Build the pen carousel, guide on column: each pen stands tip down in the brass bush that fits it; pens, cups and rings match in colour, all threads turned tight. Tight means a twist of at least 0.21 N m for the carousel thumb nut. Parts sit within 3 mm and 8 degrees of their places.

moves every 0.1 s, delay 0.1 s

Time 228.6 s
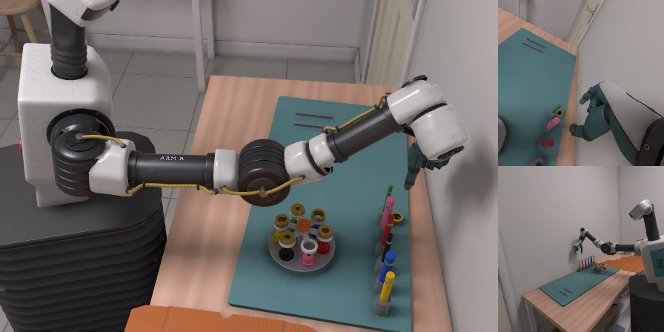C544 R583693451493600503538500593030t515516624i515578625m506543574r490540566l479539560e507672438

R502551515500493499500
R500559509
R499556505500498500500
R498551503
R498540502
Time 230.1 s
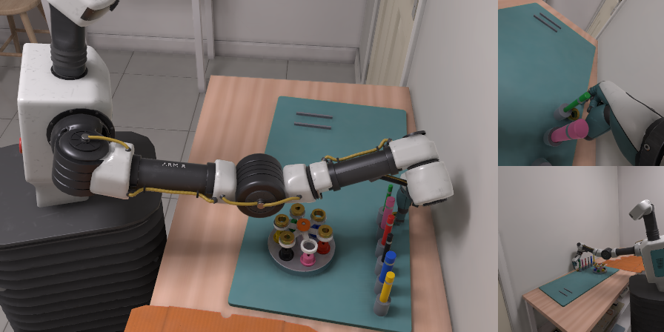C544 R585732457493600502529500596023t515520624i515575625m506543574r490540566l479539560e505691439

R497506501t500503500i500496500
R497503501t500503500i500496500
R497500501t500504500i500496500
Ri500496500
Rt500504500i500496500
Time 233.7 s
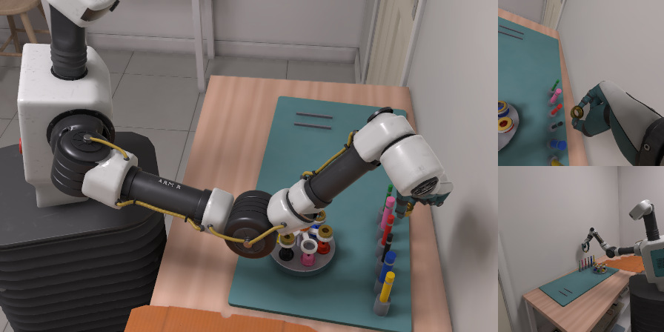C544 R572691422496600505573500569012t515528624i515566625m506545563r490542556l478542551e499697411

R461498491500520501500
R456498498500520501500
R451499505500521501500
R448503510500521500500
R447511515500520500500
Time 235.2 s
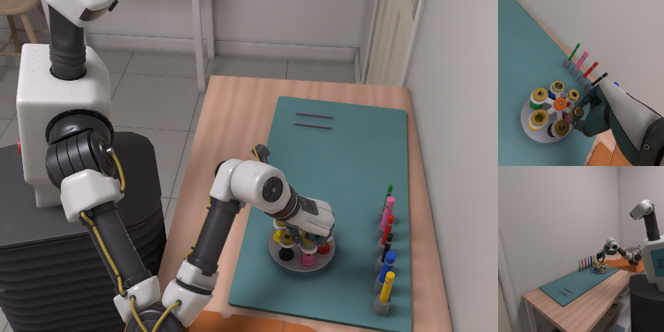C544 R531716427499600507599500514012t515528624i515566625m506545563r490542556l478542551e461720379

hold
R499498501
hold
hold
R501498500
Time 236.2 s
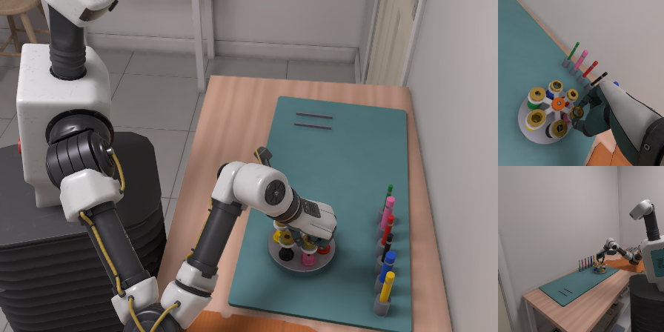C544 R532717426499600507599500514012t515528624i515566625m506545563r490542556l478542551e460719377

R500501501
R499502501
R499503502
R499502501
hold
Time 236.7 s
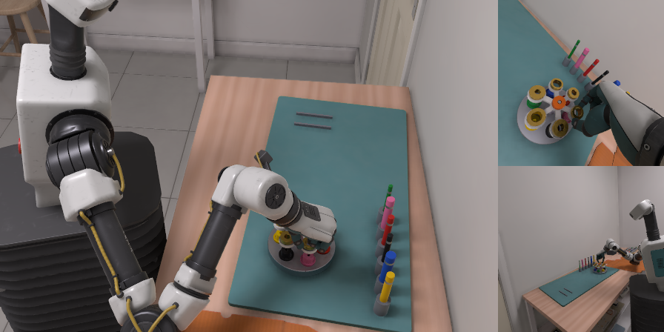C544 R532719426499600507599500514012t515528624i515566625m506545563r490542556l478542551e459719377

R499499502
R499499502
hold
Rt501511497i502491498r500501500
Rt500504499i500496499
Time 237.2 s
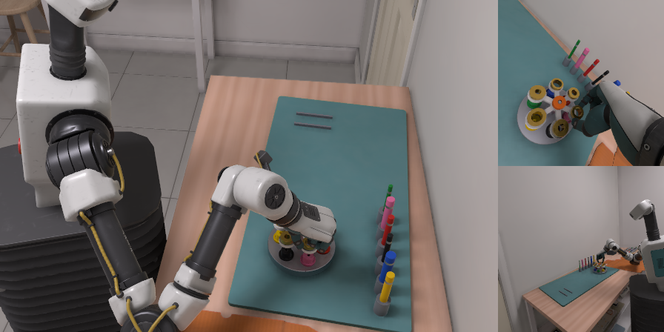C544 R532719426499600507599500514012t515528624i515566625m506545563r490542556l478542551e459719377

R499498502t500499500i500501500r500499500
R499497502t500497500i500503500r500499500
R500496501t500495500i500505500
R500493501t500493500i500507500m500499505r500499502l500499501
R499489501t500495500i500504500m500500506r500499506l501498505
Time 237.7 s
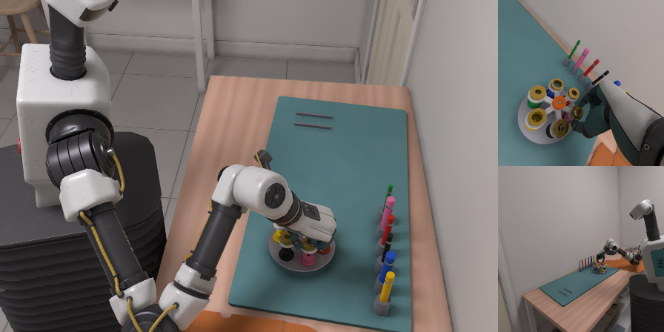C544 R532718426499600507599500514021t515522624i515572625m506544564r490541556l478542551e459719377

R499484502m500500506r500499505l500498504
R499480501m500500506l501499505
R500481502m500499505r500501504l501499504
R500485501l501499504
R499492502r500500502l500500502
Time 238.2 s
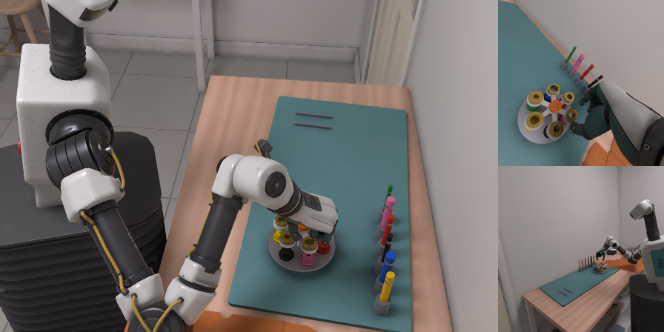C544 R532711426499600507599500514024t515520624i515574625m506543573r490541564l479539558e464717378

Rr500499502l500500501
hold
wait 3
R501498502
hold
R501498502
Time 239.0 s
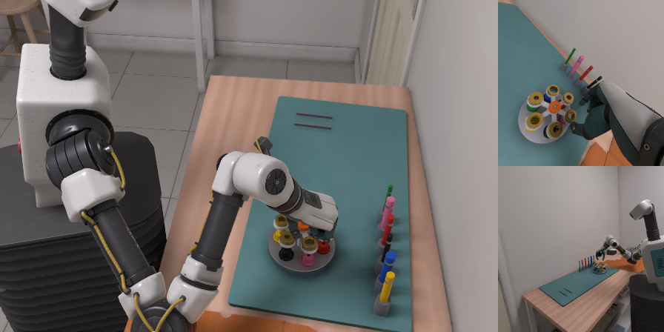C544 R532710426499600507599500514024t515520624i515574625m506543574r491540566l479539559e465717380

R500498502
hold
hold
R499499501
hold
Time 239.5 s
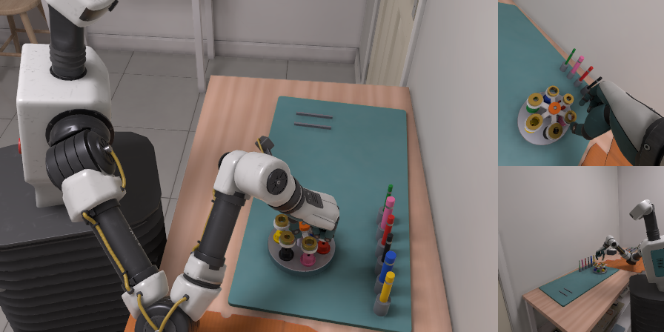C544 R532710426499600507599500514024t515520624i515574625m506543574r491540566l479539559e465718380

Re497499500
Re496499503
R500499501e494499506
Re491499507
Re490498508
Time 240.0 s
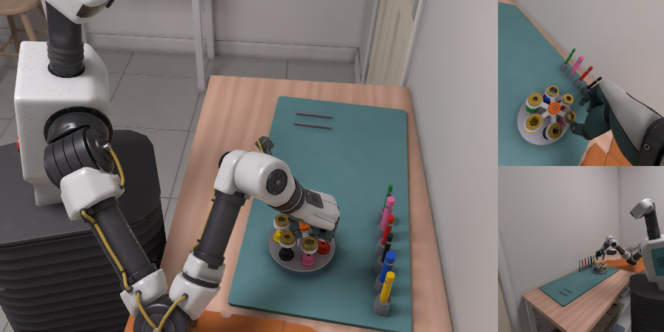C544 R532711426499600507599500514024t515520624i515574625m506543574r491540566l479539559e463718382

Re488497509
Re487497511
Re486496512
Re485494512
Re484493512
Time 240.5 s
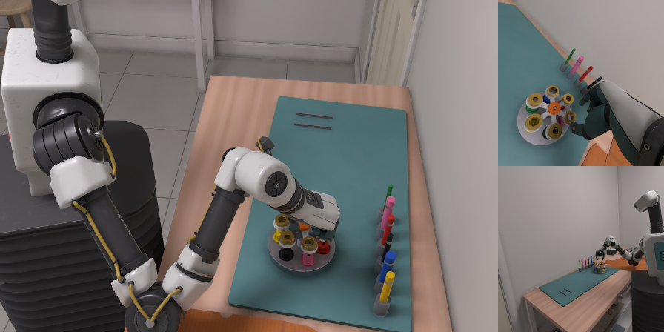C544 R532711426499600507599500514024t515520624i515574625m506543574r491540566l479539559e458716389

Re484491512
Re484490511
Re484489510
Re485488509
Re485487509
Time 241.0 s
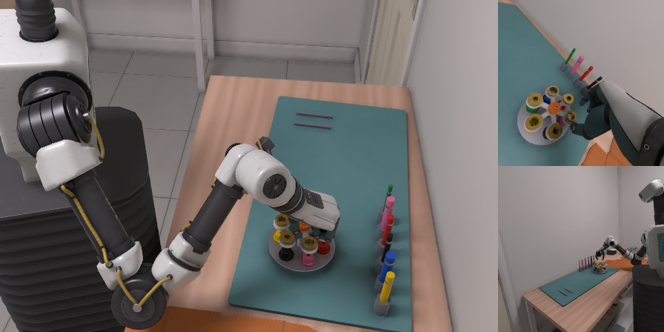C544 R532711426499600507599500514024t515520624i515574625m506543574r491540566l479539559e451712395

Re485486508
R499498502e486485508
Re486485507
R499498501e487484506
Re487484505
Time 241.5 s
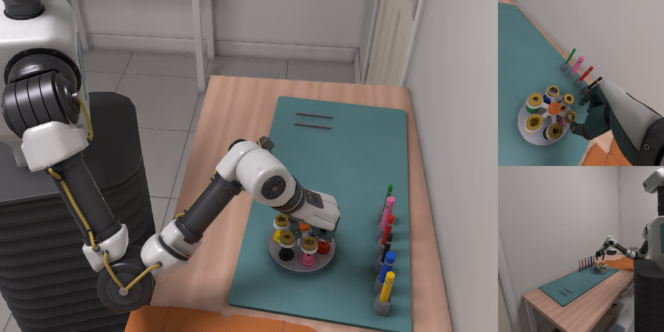C544 R532711426499600507599500514024t515520624i515574625m506543574r491540566l479539559e444706400

Re489485504
Re492488503
R499498501e494490502
Re496493500
hold
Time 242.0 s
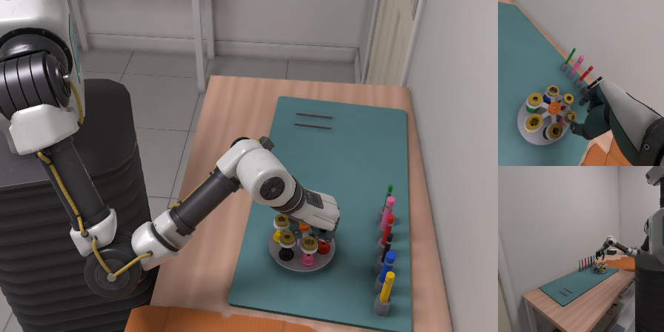C544 R532711426499600507599500514024t515520624i515574625m506543574r491540566l479539559e440701403

hold
R500497501
hold
hold
hold
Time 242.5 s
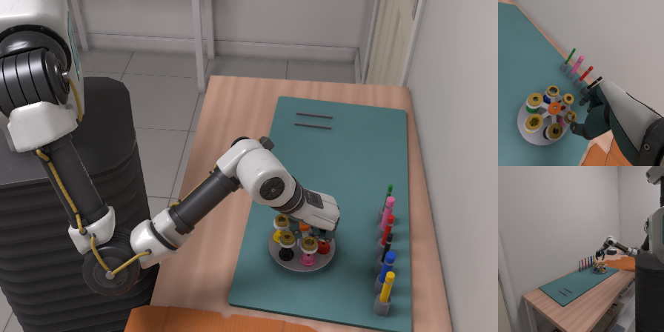C544 R532711426499600507599500514024t515520624i515574625m506543574r491540566l479539559e440700403

R504490497500499500500t500501500i500501500
R510484492499497500500t500505500i500496500
R522481484499495500500t500502500i500498500
R532485477498493500500t500505499i500496499
R540489471498491499500t500499500i500500501
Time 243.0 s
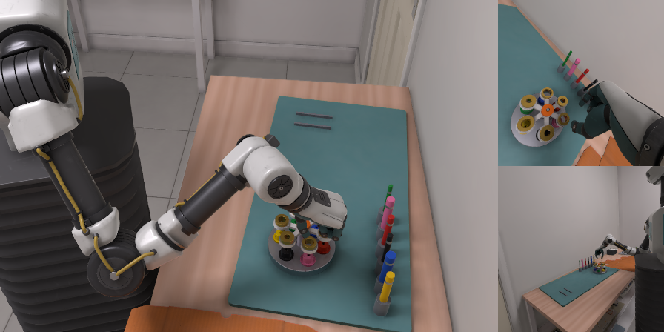C544 R538706422499600506598500519019t515523624i515572625m506543574r491540566l479539559e448694397

R541493470498490499500t500499500
R541495469497491499500
R540495471497491498500
R535496474498492498500i500499499
R529496478498493498500
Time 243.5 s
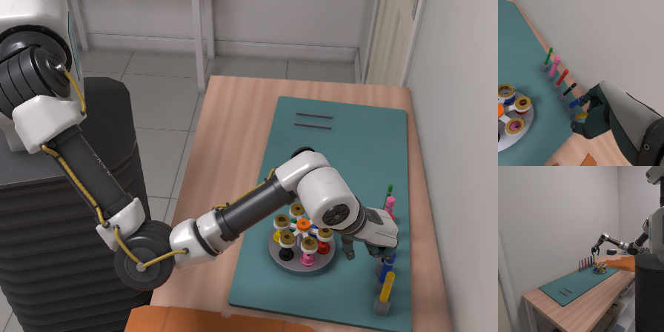C544 R557704407499600502594501534020t515522624i515572626m506543574r491540566l479539559e463684397

R519498484498495499500
R512500491
R505500497m500500501
hold
hold
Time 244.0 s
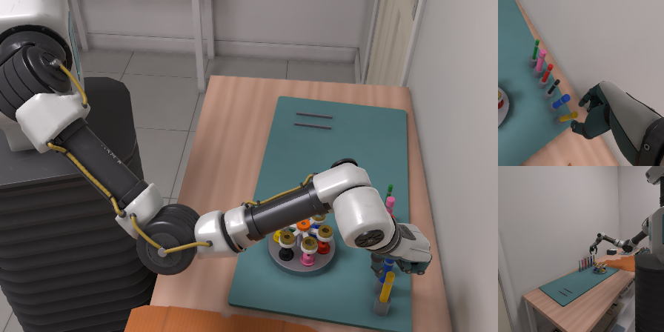C544 R565704400499600500592500539019t515522624i515571625m506543574r491540566l479539559e469680399

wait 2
R499498500
R499499500t500504500i500496500
R499505500
R499511500t500504500
R498514500t500504500i500496500
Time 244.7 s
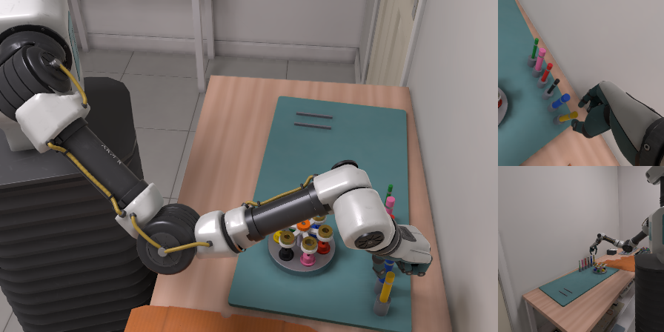C544 R565707400500600500592500539014t515526624i516568625m506543574r491540566l479539559e468680399

R499512500
R499507501t500503500i500496500
R499502501t500504500i500496500
Ri500496500
Rt500503500i500496500
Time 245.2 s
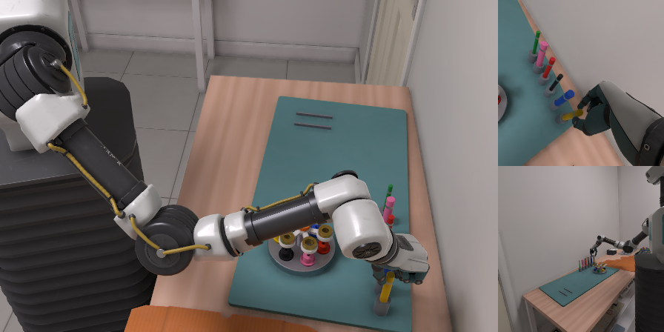C544 R565711400500600500592500539006t515532624i516562625m506543574r491540566l479539559e467681400

R499498501t499504500i500496500
Ri500496500
Rt500501499i500498499
Rt501507498i501493498m500500498r500500499l500500499
Rt502512496i502488496m500500497r500500497l500500497
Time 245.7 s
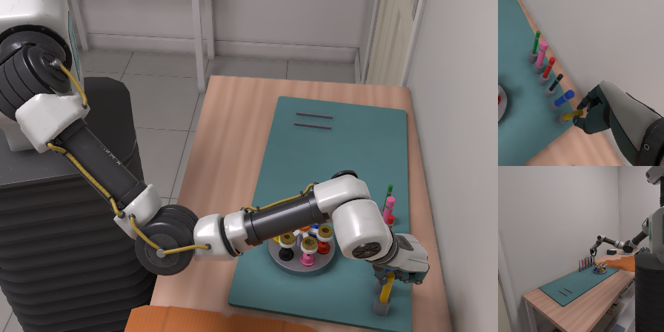C544 R565711400500600500592500539003t515533624i516559625m506543574r491540566l479539559e468681400

Rt502514495i502487495m500500497l501500497
Rt502514495i502487495m500500497r500500497
Rm500500497r499500497l501501498
Rm500500497l500500498
R498497500m500500497r500500497l500500498
Rm500500497l500500498
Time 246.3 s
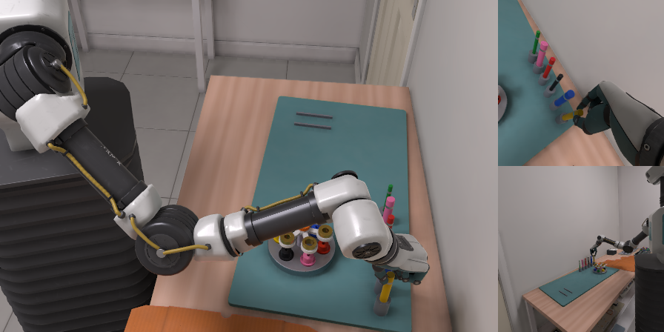C544 R565711400500600500592500539002t515534624i516558625m507544569r490540561l479539555e467681400

Rt502513496m500500497r500501497l500501498
hold
Rm500500497l500501498
hold
R498491501m500501498r500501499l500501499
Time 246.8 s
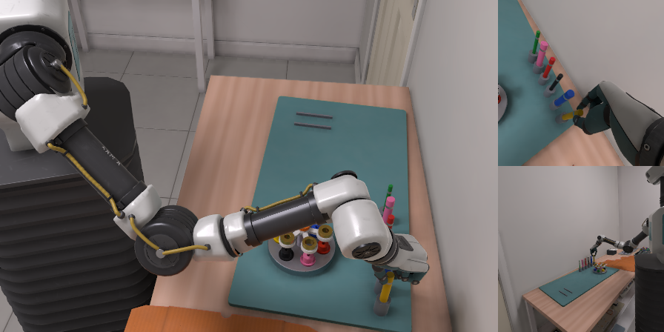C544 R565710400500600500592500539002t515534624i516558625m507544564r490541557l478541552e467681399

R498480500
R498464501
R496451503500499500500r499501499
R490446508
R480447516500498500500
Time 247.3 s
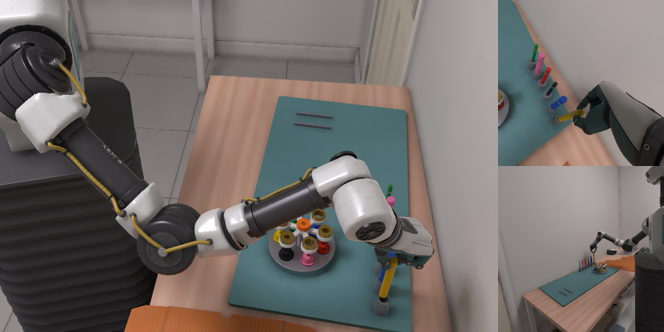C544 R564694401500600500592500540002t515534624i516558625m507545563r490542556l478541551e470677397

R469457526500497500500
R461468532500496500500
R456480537500495500500
R454488539500495501500
R453494541500494501500
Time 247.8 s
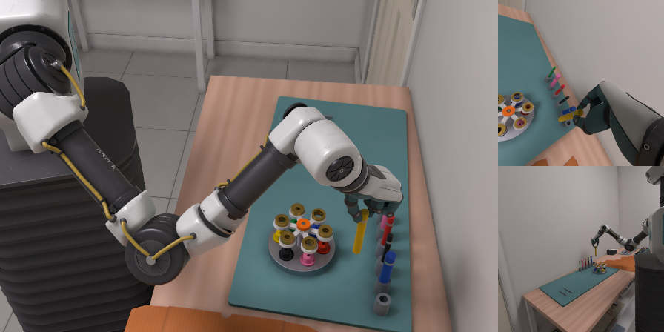C544 R545680418501600499589500546002t515534624i516558625m507545563r489542556l478541551e463680392

R453498542501494501500
R453502541501495501500
R453505541501495501500
R457509537500495500500
R464513532500496500500
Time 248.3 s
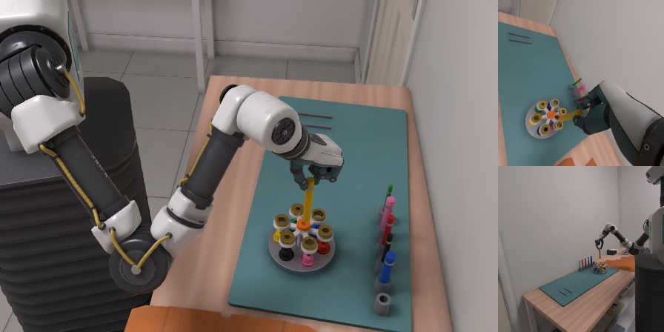C544 R524682436501600500585499553002t515534624i516558625m507545563r489542556l478541551e455690397

R474516524500497501500
R485517514
R493514507
R498507502
hold
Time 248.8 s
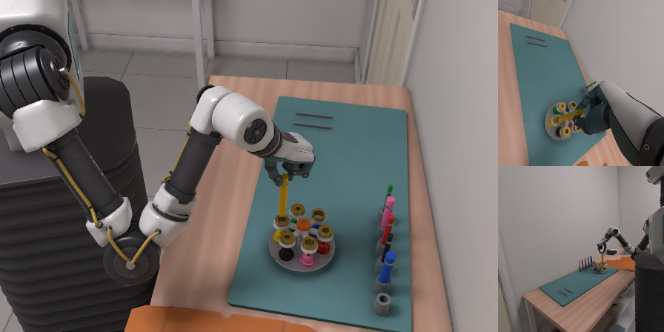C544 R518689441500600500584500555002t515534624i516558625m507545563r489542556l478541551e449698407

hold
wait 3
R500499502
hold
R500499502
hold
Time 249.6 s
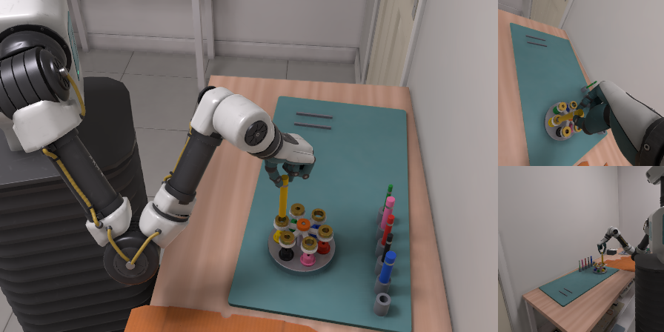C544 R519689441500600500583500555002t515534624i516558625m507545563r489542556l478541551e449698407

hold
R499500502
R499501503
R499503503
R499503502
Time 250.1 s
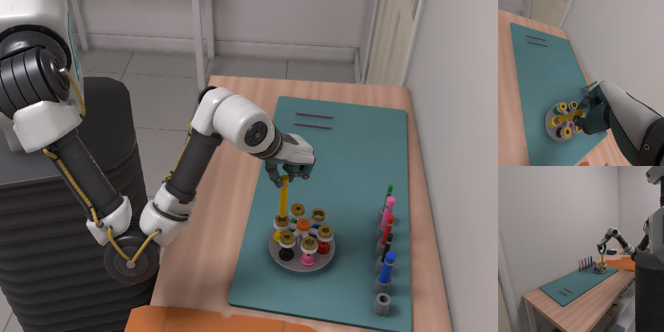C544 R519690442500600500584500555002t515534624i516558625m507545563r489542556l478541551e449699409

R499504501
R499505501
R499505501
R499503502
R499502502
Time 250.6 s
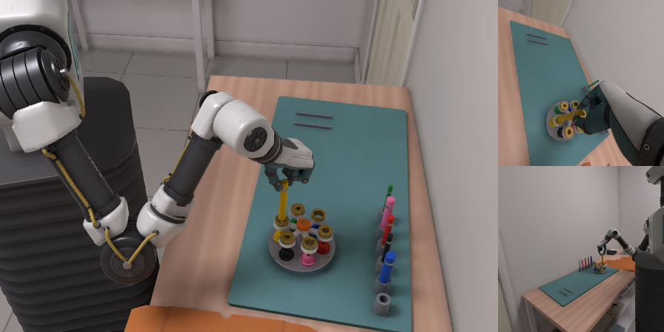C544 R518693442500600500583500555002t515534624i516558625m507545563r489542556l478541551e447700409

R499502502
R499502501
R498503500
R497504500
R497505501499500499500
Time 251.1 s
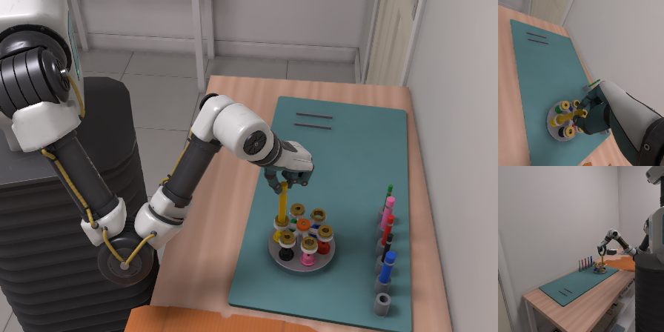C544 R518695441500600500583500555002t515534624i516558625m507545563r489542556l478541551e445701408

R498505502
R499504502
R500504501
R500505501
R499505501
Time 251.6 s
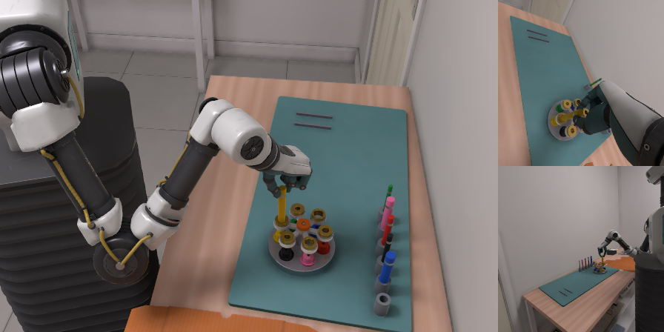C544 R518698442501600499583500555002t515534624i516558625m507545563r489542556l478541551e443702410

R499505502
R499505502
R499505501
R499505501
R500505501
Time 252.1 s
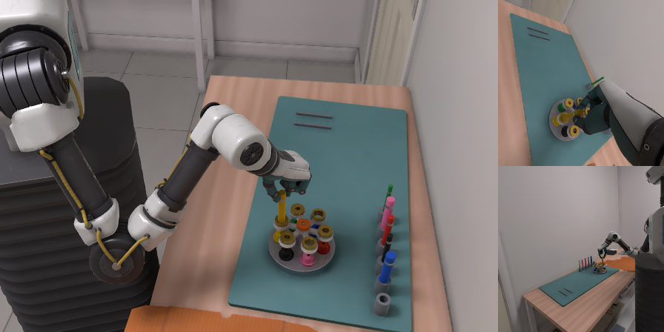C544 R518701442501600499583500555002t515534624i516558625m507545563r489542556l478541551e440703410

R500505501
R499505501
R499504501
R499503501
hold
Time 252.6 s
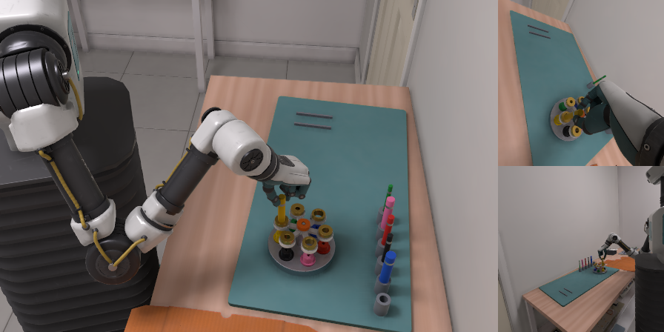C544 R518704442501600499583500555002t515534624i516558625m507545563r489542556l478541551e439704411

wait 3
Rt502512497i502489497
R500498502t501505499i501495499
R500497502t500499500i500501500
R500495501t500497500i500502500
R501487500t500495500i499504500
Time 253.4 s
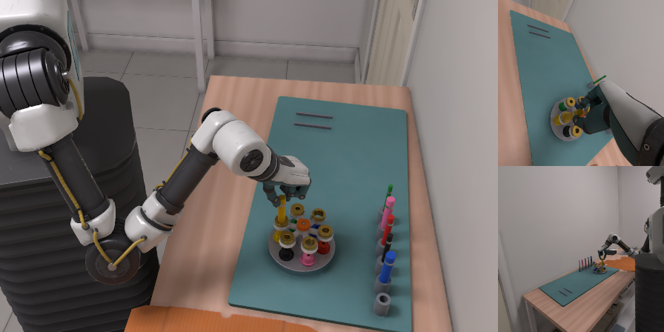C544 R518703442500600499583500555005t515532624i516560625m507545563r489542556l478541551e439704411

R507478498t500491500i499509500m500500502r500500503l500499501
R523474494t500493500m500499507r500499504l501498505
R540476488m500500505r501497504l500499504
R553483483m500500503r500499505l500499503
R558489481m500500502r500500504l500500502
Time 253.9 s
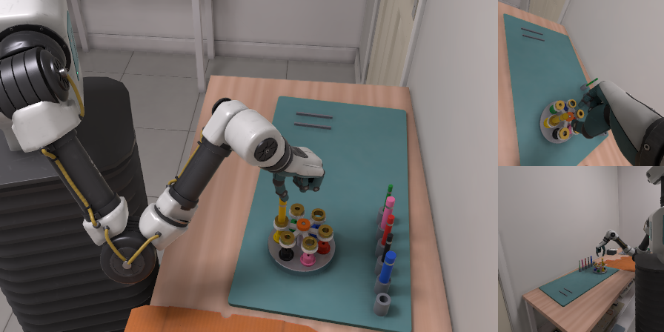C544 R528694438500600499583500555017t515524624i515569626m507544568r490540561l478540555e453696407

R559495482r500501503
R558498482m499500502r500500502l501500502
R557503482m499500502r500500502
R555508482500500499500m500500502l500500502
R547516485m500500502l500500502
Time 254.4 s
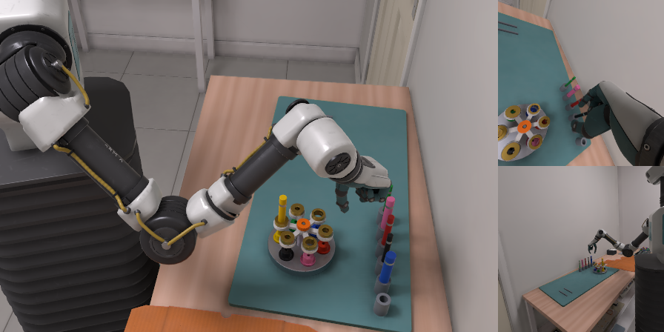C544 R556694428500600500583501555018t515524624i515570626m506544571r490541565l479539558e471684412

R536522488500500499500m500500502
R522523493m500500502
R510519497
R501512501
hold
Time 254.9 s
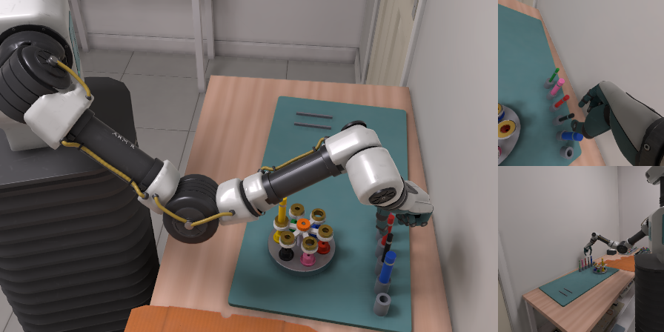C544 R570704423500600500583500555018t515524624i515570626m506543574r490541566l478539560e476680415

hold
hold
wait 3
R498498500
hold
hold
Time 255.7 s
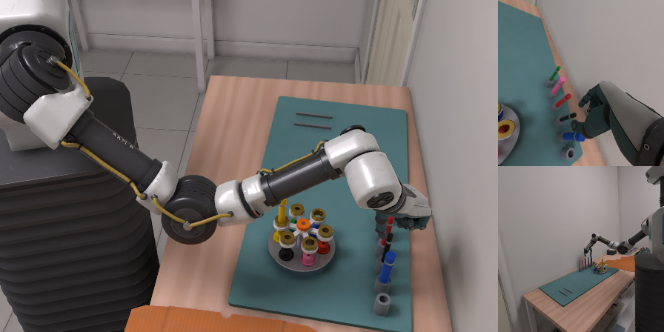C544 R570704423500600500583500555018t515524624i515570626m506543574r490541566l478539560e475681415

hold
R499505500t500504500i500494500
R499512500
R498515500t499504500i500494500
R499511501t500504500i501494500
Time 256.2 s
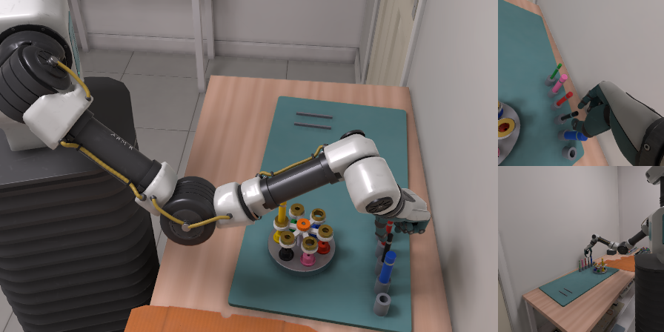C544 R570708423500600500583500555011t515528624i515564626m506543574r490541566l478539560e475682415

R498507501i501494500
R499503501t500504500i501494500
Rt500504500i500494500
Rt500504500i501494500
Rt500504500i501494499
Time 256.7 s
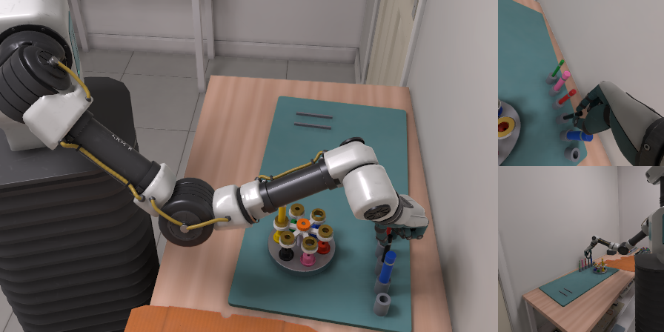C544 R570711423500600500583500555002t515533624i516556626m506544574r490541566l478539560e474682416

Rt500502499
Rt501507498i501492497m500500498r500500498l501500498
Rt501512496i502487495m500500497r500500497
Rt501513496i502487495m500500497r500500497l501500497
Rt501514496i502486495m500500497r500500497
Rm500500497r500500497l501500498
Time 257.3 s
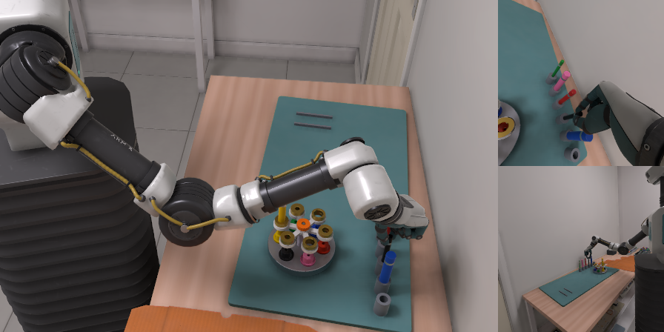C544 R570711423500600500583500555000t515534624i517554626m506544570r490541562l479539557e474682416

Rm500500497r500500497l501500498
R498496501t502514496i503485494m500500497r500500497l500500498
R498487501m500500497l500500498
R498475500m500500497r500501497l500500498
R497459500m500500497l500501498
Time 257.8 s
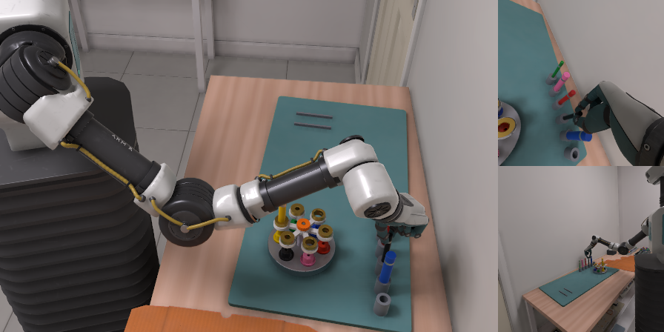C544 R570707423500600500583500555000t515534624i518553626m506544565r490541558l479540553e475682415

R492451502
R480451504t502514495m500501498r500501499l500501499
R466459506
R454471507
R447481508t504514495r499501499l500501499
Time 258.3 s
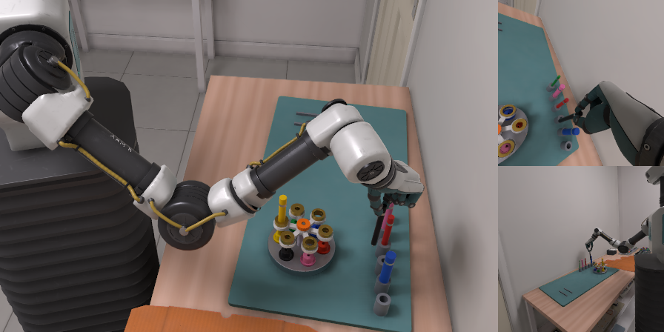C544 R556686425501600499583499555000t514534624i519553626m506545562r490542557l478541552e473682410

R443491508
R442496509
R443500509
R444502509
R451503508501500501500
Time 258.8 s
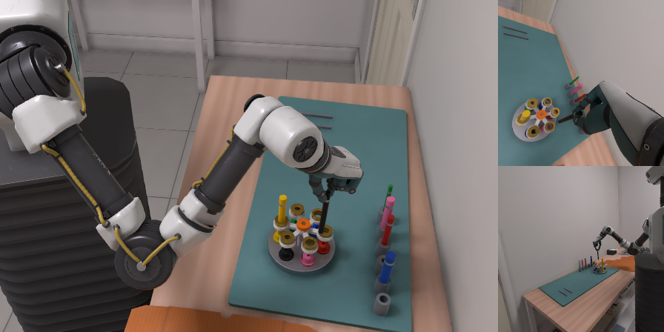C544 R532685429501600499584500555000t515534624i519553626m506545562r490543556l478542551e455687392

R458504508
R471507506
R483509505t504514496r500501500
R493506503
hold
